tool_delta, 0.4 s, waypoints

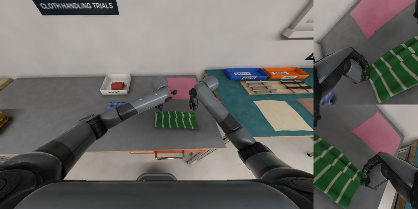R 252 583 426, 2 90 -42, -4 43 90, 16, tips 17 29 123, 25 62 124, 6 62 124, -14 62 121. L 28 584 427, 0 91 -41, 0 -41 -91, 10, tips 17 -34 123, 25 -60 124, 6 -61 124, -14 -62 121. Base. Head 0 52. Camera 1460, 0 79 62, 100 0 0

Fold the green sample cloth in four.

R510485516472500498494t500502501i500500501m500499500r500499500 L507515514526499504503t500503501i500499501m500501500r500500500 B500500500 E500500
